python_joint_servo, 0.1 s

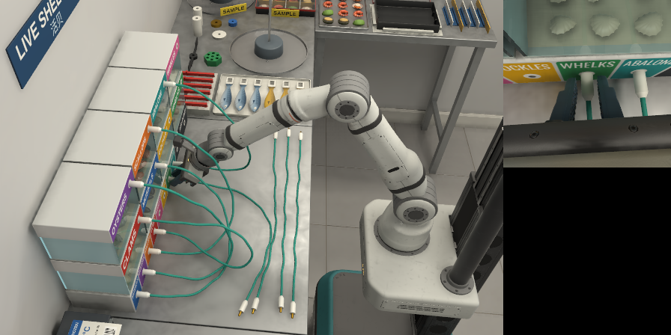R joints 3 30 100 -14 10 7, 744 -42 42, 65 -7 -76, 1 -99 11, 24. Torso joints 377. Base. Camera 423 950 1181, 6 -68 -73, -99 -10 1
arm.servo_j([0.047, 0.515, 1.742, -0.248, 0.179, 0.128])
arm.gripper.move(0.024)
torso.move(0.377)
base.move(0.000, 0.000, 0.000)

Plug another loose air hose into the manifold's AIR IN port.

arm.servo_j([0.044, 0.469, 1.758, -0.223, 0.209, 0.104])
